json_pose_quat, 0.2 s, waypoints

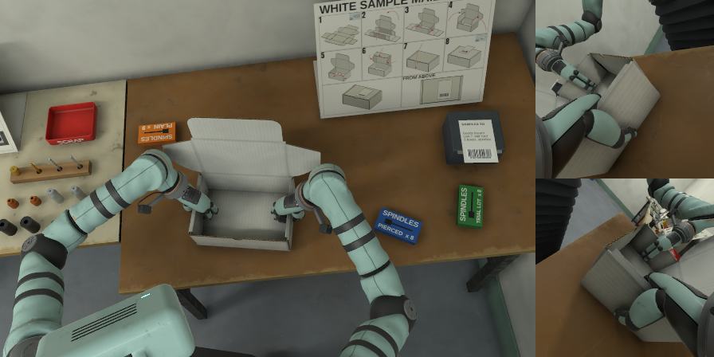R 515 -121 24, 1 -7 -100, -1 100 -7, 10, tips 13 31 102, 17 54 104, 4 55 104. L 507 98 15, 1 8 -100, 14 99 8, 2, tips 16 -32 104, 18 -48 104, 3 -46 101. Base. Camera 80 -236 1189, 41 14 -90, 14 -99 -9
{"right": {"position": [0.515, -0.121, 0.024], "rotation": [0.003, -0.006, 0.999, -0.037], "gripper": 0.010, "thumb": [0.013, 0.031, 0.102], "index": [0.017, 0.054, 0.104], "middle": [0.004, 0.055, 0.104]}, "left": {"position": [0.507, 0.098, 0.015], "rotation": [0.004, 0.070, 0.997, 0.041], "gripper": 0.002, "thumb": [0.016, -0.032, 0.104], "index": [0.018, -0.048, 0.104], "middle": [0.003, -0.046, 0.101]}, "base": [0.000, 0.000, 0.000]}

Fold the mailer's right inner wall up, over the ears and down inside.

{"right": {"position": [0.517, -0.121, 0.023], "rotation": [0.000, -0.006, 0.999, -0.033], "gripper": 0.001, "thumb": [0.016, 0.054, 0.092], "index": [0.017, 0.034, 0.097], "middle": [0.004, 0.043, 0.100]}, "left": {"position": [0.507, 0.100, 0.002], "rotation": [0.005, 0.069, 0.997, 0.034], "gripper": 0.000, "thumb": [0.018, -0.066, 0.083], "index": [0.017, -0.030, 0.094], "middle": [0.004, -0.042, 0.100]}, "base": [0.000, 0.001, 0.000]}
